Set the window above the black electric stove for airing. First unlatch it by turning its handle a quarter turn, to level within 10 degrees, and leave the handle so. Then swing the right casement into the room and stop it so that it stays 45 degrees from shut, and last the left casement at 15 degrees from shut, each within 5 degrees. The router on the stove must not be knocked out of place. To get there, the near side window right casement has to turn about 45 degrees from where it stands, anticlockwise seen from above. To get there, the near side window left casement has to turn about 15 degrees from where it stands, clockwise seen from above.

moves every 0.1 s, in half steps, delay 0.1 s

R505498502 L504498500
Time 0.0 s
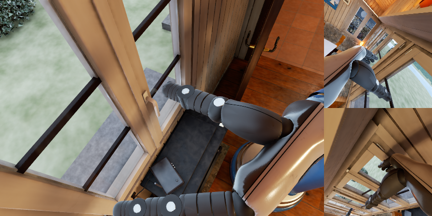C561 R559536395430513429430508571136t521485675i530648677m506649678r482650673l460647646e675562508 L491563270407520531531498595136t521515675i530352677m506351678r482350673l460353646e596595187

L504504505500502496500t500497501i500503501m500504500r500504500l500503501
L504516509499506487500t500493501i500507501m500507500r500507500l500505503
L499532515500512478500t500490501i500510501m500510500r500510500l500507504
L497546520501516470500t500489500i500510500m500511500r500510500
R506498500 L498562529503522458500t500490500i500509500m500511500r500511500l501506503
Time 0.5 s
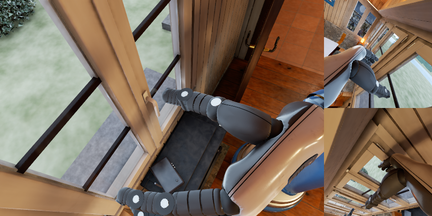C561 R559536396430513429430508571136t521485675i530648677m506649678r482650673l460647646e675562508 L491569273412530537536493593125t522506677i530361678m506360678r482359673l460359649e596595187

L501574536503528447500t500490500i500510500m500511500r500511500l501506503
L505580541506532444500t500490500i500510500m500510500r500511500l500508503e471512509
L510582543508534443500t500489500i500511500m500511500r500511500l500509503e471516507
L516580545510536444500t500489500i500511500m500511500r500510500l500507503
L522576545515534445500t500489500i500511500m500511500r500510500l500507502
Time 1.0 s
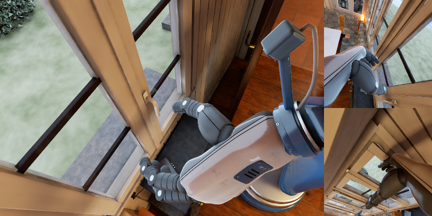C561 R559536395430513429430508571136t521485675i530648677m506649678r482650673l460647646e675562508 L492591284447561559550467580091t522490677i530377678m506377678r482377673l461371654e592597188

L526574546518532446500t500490500i500510500m500511500r500511500l500509501
L529570547519532445500t500490500i500505500m500505500r500505500l500510500
L531566546522532446500t500497500i500505500m500505500r500505500l500510499
L533562545526530447500t500498500i500504500m500503500r500504500l500503500
L535556544529526448500t500501500i500501500m500501500l500504500
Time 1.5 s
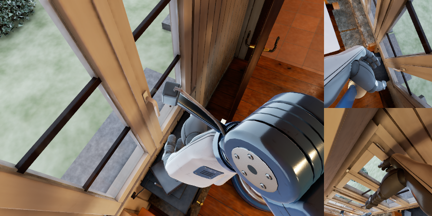C561 R559536395430513429430508571136t521485675i530648677m506649678r482650673l460647646e675562508 L501611298498560580545429555067t522477677i530390678m506390678r482388673l461386655e586599190

L536552544532524449500t500493499i500504499m500502499
L536546542533522448500t500499500i500501500m500501500l500501500
L534542543535518448500t500498500i500502500l500501500
L530538544538514449500t500501500i500499500
L527534543538508449500l500501500
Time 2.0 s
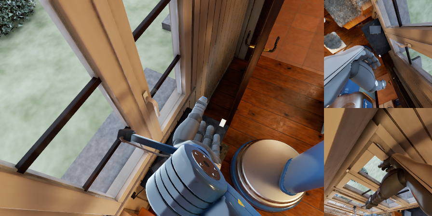C561 R559536395430513429430508571136t521485675i530648677m506649678r482650673l460647646e675562508 L511622310535524590511403521061t521475676i530393678m506392678r482391673l461388655e581601192

L522532541540504448500
L520530540540500448500
L513528538538496449500
L507528536535490448500
L500530534533486448500
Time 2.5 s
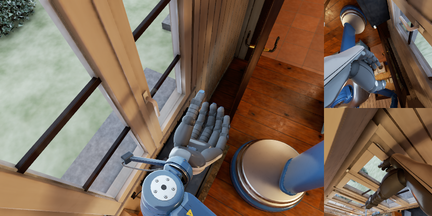C561 R559536395430513429430508571136t521485675i530648677m506649678r482650673l460647646e675562508 L514627321534473590466407485062t522475676i530392678m506392678r482391673l461388655e575605195

L496532534533482446500
L491534531528476446500
L486538531524472446500
L483544528520470447500
L479552528516468447500
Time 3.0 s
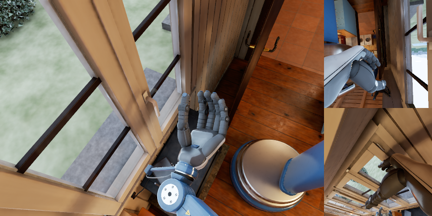C561 R559536395430513429430508571136t521485675i530648677m506649678r482650673l460647646e675561508 L508634329495441581434441453062t522475676i530392678m506392678r482391673l461388655e572608197

L477558524510466444500
L476564522504466445500
L476572522500466444500
L478576519495466444500
L483582517491466443500
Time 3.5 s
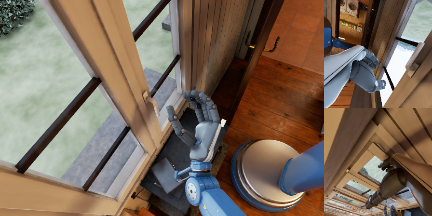C561 R559536395430513429430508571136t521485675i530648677m506649678r482650673l460647646e675561508 L497652334443451566434479428062t522475676i530392678m506392678r482391673l461388655e570611198

L486588514487468445500
L492584512486472448500
L497572510486478454500
L502558506488484464500
L506542504490490474500
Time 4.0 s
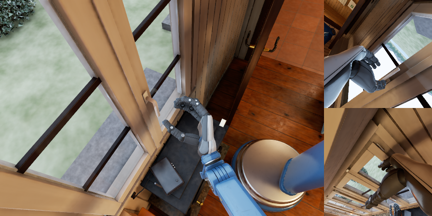C561 R559536395430513429430508571136t521485675i530648677m506649678r482650673l460647646e675561508 L491675336414489550450498413062t522475676i530392678m506392678r482391673l461388655e568614199

L508524503493494483500
L508508503
hold
hold
hold
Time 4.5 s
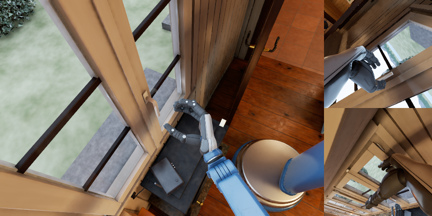C561 R559536395430513429430508571136t521485675i530648677m506649678r482650673l460647646e675561508 L491681336411500546454500411062t522475676i530392678m506392678r482391673l461388655e568614199

hold
hold
L504494500
hold
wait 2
L480500514t500497500i500503500m500503500r500503500l500503500
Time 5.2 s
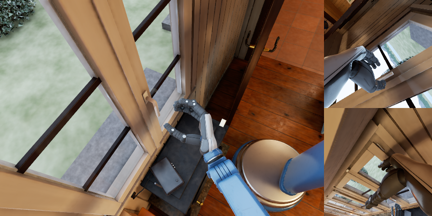C561 R559536395430513429430508571136t521485675i530648677m506649678r482650673l460647646e675561508 L491680336411500546454500411062t522475676i530392678m506392678r482391673l461388655e568614199

L455502528t500494500i500506500m500507500r500507500l500507500
L441504536t500491500i500509500m500510500r500510500l500510500
L442504533t500490500i500510500m500505500r500505500l500505500
L455502528t500491500i500510500m500505500r500505500l500505500
L471498520t500491500i500511500m500506500r500506500l500506500e474516521
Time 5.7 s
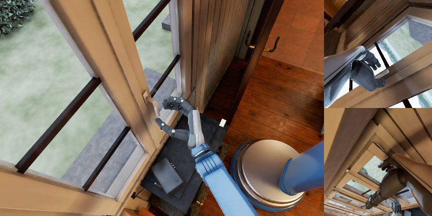C561 R559536395430513429430508571136t521485675i530648677m506649678r482650673l460647646e675561508 L479682342411500546454500411044t522466676i530401678m506401678r482400673l461397655e562621204

L489496511t500492500i500504500m500510500r500510500l500509500
Lt500498500i500504500m500505500r500505500l500505500
Lt499498500i500502500m500505500r500505500l500505500
Lt500499500i500502500m500501500r500504500l500505500
Lt501489498i500505499m500503499r500506500l500506500
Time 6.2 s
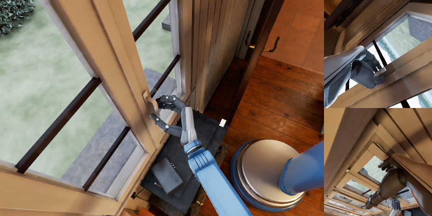C561 R559536395430513429430508571136t521485675i530648677m506649678r482650673l460647646e675561508 L475682345411500546454500411026t522458676i530411678m506409678r482409673l460406655e559622206

Lt500499500i500502500m500502500r500502500l501502500
Lt500498500i500504500m500505500r500503500l501503500
Lt499504501i500503501r500505500l500506500
Li500504500m500505500l500505500
Li500505500m500505500r500505500l500505500
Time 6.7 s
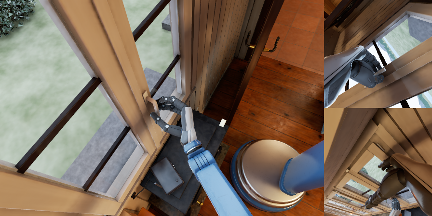C561 R559536395430513429430508571136t521485675i530648677m506649678r482650673l460647646e675561508 L475682345411500546454500411017t522454676i530416678m506415678r482416673l461413655e559622206

Li500506500m500505500r500505500l500506500
Li500505500m500505500r500505500
Li500506500m500505500r500500499l500505500
Li500505500m500505500
Lt501494499i500503499m500501499r500502499l500503500
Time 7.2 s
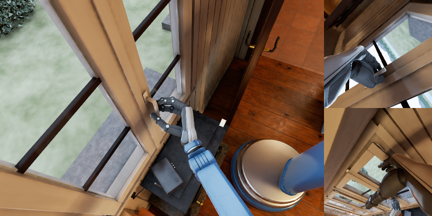C561 R559536396430513429430508571136t521485675i530648677m506649678r482650673l460647646e675561508 L475682345411500546454500411013t521456677i530423679m506422678r482421673l461422655e559622206

R504498500 Lt502483496i499508496m500503498r500501500
Lt503473492i499513494m500505497r500502499
Lt503473490i499515493m500507496r501504498
L508496503507500495500t502474490i499517493m501509496r501505498l500501500
L513496510516500492500t502475491l501502499
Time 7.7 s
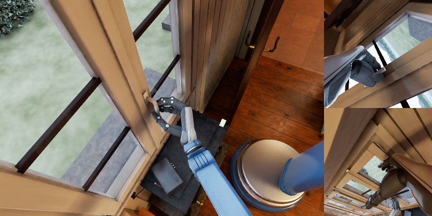C561 R559536395430513429430508571136t521485675i530648677m506649678r482650673l460647646e675561508 L475682345411500546454500411004t522449675i530425678m505423677r482420672l460424655e559622206

L517496517525500486500i498516494l501503499
L519494522531500481500
L522492524534500478500
L521490522536500477500
L519488522536500477500
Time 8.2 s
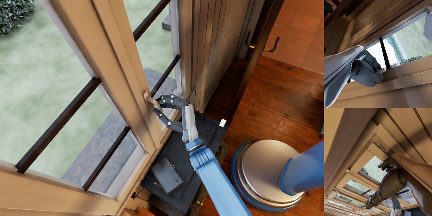C561 R559536396430513429430508571136t521485675i530648677m506649678r482650673l460647646e675561508 L477681349411502546456525414003t521450676i529426678m506425677r482421672l461425655e556626209

L519486521535500480500
L519484521535500480500
L519482521536500477500
L518480519536500477500
L517480517537500479500
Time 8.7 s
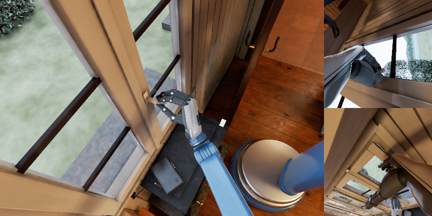C561 R559536395430513429430508571136t521485675i530648677m506649678r482650673l460647646e675561508 L480678355412504547464558427003t521450676i529426678m506425677r482421672l461425655e553632213

L517478517537500479500
L517476515536500477500
L516476513536500477500e482524526
L515474511536500477500
L514472509536500477500
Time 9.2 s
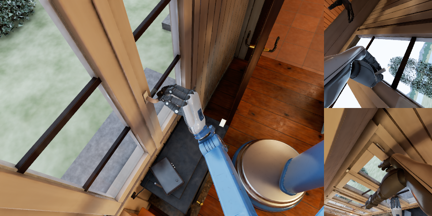C561 R559536396430513429430508571136t521485675i530648677m506649678r482650673l460647646e675561508 L483673359413506549477583450004t521450676i529426678m506425677r482421672l461425655e550638218

L513472510537500479500
L512472508537500479500
L510470505536500477500
L510470503536500477500
L510472503535500480500
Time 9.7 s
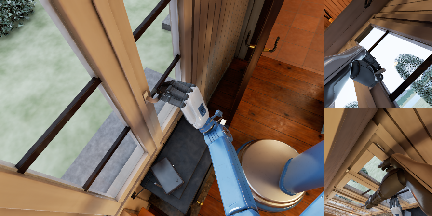C561 R559536395430513429430508571136t521485675i530648677m506649678r482650673l460647646e675561508 L485666362414507551495597478003t521450676i529426678m506425677r482421672l461425655e547644222

L507476502529500482500
L510482498523498487500
L527488492514492492500e493512516
L550494485507484497500
L578496480504474499500t504473490i499514494m500507497
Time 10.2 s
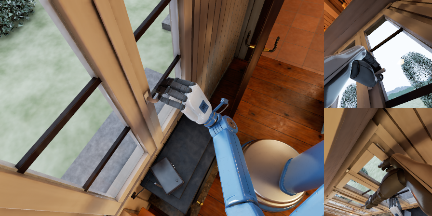C561 R559536396430513429430508571136t521485675i530648677m506649678r482650673l460647646e675561508 L486661361414507550508600500004t521450676i529426678m506425677r482421672l461424655e546647226

L600496480502466499500
L607496484502462499500
L606496491504462499500e493588571
L603496499504464499500e496594588
L598498505504464500500e513608594
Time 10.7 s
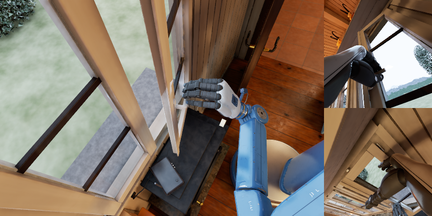C561 R559536396430513429430508571136t521485675i530648677m506649678r482650673l460647646e675561508 L509661356403507522508600502004t522451676i529427677m506425677r482421672l461425655e546663235

L597498512504464500500e534624598
L598498515504466500500e542620608
L591498518504470500500e553612602
L578498519504474500500e572606586
L558498516504480500500i499513495m500506497l499503499e578590562
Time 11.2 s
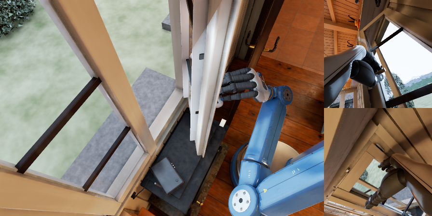C561 R559536396431513429430508571136t521485675i530648677m506649678r482650673l460647646e675561508 L534661358401507490506600504003t522450676i529427677m506425678r482421672l461424655e555693261

L542498509504486500500e571566543
R502498493 L524498501503492503500e544536524
L509498496503498503500
hold
hold
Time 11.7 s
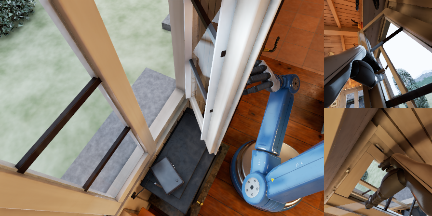C561 R560536397430513429430508571136t521485675i530648677m506649678r482650673l460647646e675561508 L544661361403507477506600505003t522450676i529426678m506425678r482421672l461424655e570708271

Lt502477493i500511496m500505498
Lt501490497i500505498m500502499r500502499l500501500
Lt500501500i499500500m501500500r500499500l500499500
Li499499500m500499500
Lr500499500
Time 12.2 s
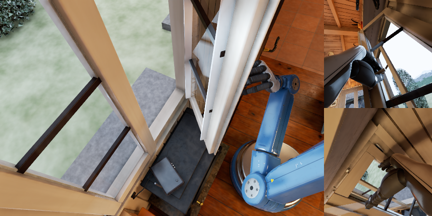C561 R559536396430513429430508571136t521485675i530648677m506649678r482650673l460647646e675561508 L543661361403507477506600505005t522451676i529426678m506425678r482420672l462424655e570708271

Lt499500500i500499500m500499500r500499500l499498500
Lt499501499i500498499m500498499r500498500l499498500
Lt499505499i500492499m500492499r500494500l501496500
Lt499510500i501485501m500487500r500491500l500491500
Lt500512501i501484501m500486501r500489500l497481500
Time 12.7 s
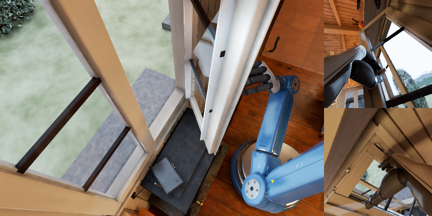C561 R559536396430513429430508571136t521485675i530648677m506649678r482650673l460647646e675561508 L543661360403507478505600506011t522454676i529422677m506421677r482417673l462421655e570708271

Lt500511501i501486501m500487501r500489500l499483500
Lt500506501
Lt500501500i500496500r500496500l501495500
hold
L504498499t500497500
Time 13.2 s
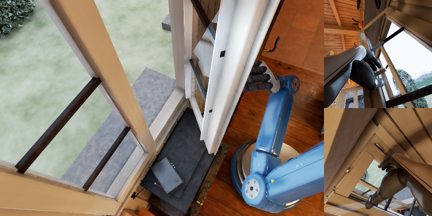C561 R559536396430513429430508571136t521485675i530648677m506649678r482650673l460647646e675561508 L543661361403507478505600506043t521467677i530403678m506403678r482403673l461400655e569708271

L522498500501500504500t500502500i500497500m500496500r500496500l500496500e520514503
L544498502505502509500t500506500i500493500m500493500r500493500l500493500e549532505
L572502493508504516500t500510500i500490500m500490500r500490500l500490500e586546490
L595508478509504524500t500511500i500489500m500489500r500490500l500489500e612546467
L590514456499508526500t500511500i500489500m500489500r500489500l500490500e607524422
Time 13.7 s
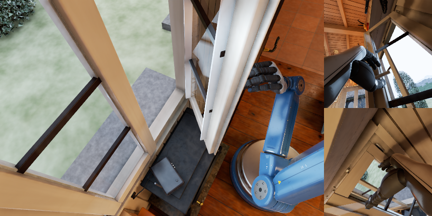C561 R559536396431513429430508571136t521485675i530648677m506649678r482650673l460647646e675561508 L554661360402500480498599511057t521473677i530395678m505395678r482394673l461391655e580714271

L569518441485510527500t500511500i500489500m500489500r500489500l500490500e578490381
L542520426475512525500t500511500i500489500m500489500r500489500l499490500e530452357
L524520418470512522500t500511500i500489500m500489500r500489500l499489499
L509518413469510521500t500508500i500492500m500492500r500492500
L501518414469506519500r500495500l501497499
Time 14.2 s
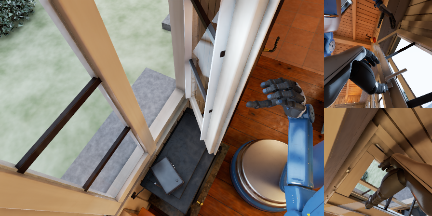C561 R560536396430513429430508571136t521485675i530648677m506649678r482650673l460647646e675561508 L568665344403477493478597495092t521490677i530377678m505377678r482376673l460373655e595708241

L493516415468504517500l501499500e456382386
L489512416469502514500e453376400
L484508416471502513500
L478506416470502512500
L469504415468500510500
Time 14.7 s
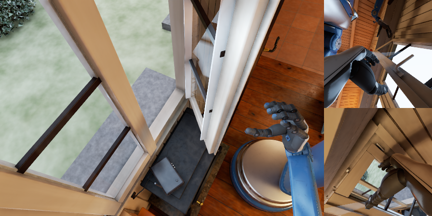C561 R559536396430513429430508571136t521485675i530648677m506649678r482650673l460647646e675561508 L565668323407464507464588470098t521493677i530374678m505374678r482373673l462373655e584676211

L461502416467498509500
L455500419467498509500
L451496423466498507500
L446492427465498505500
L440486433463496504500
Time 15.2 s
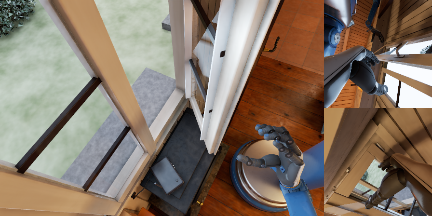C561 R559536395430513429430508571136t521485675i530648677m506649678r482650673l460647646e675562508 L553668302410461520457572445098t521493677i530374678m505374678r482373673l462373655e573636198

L436484441462496502500
L433480449461496500500
L431478456461498498500
L429474466462498496500e492362529
L429472476462498496500e497368536
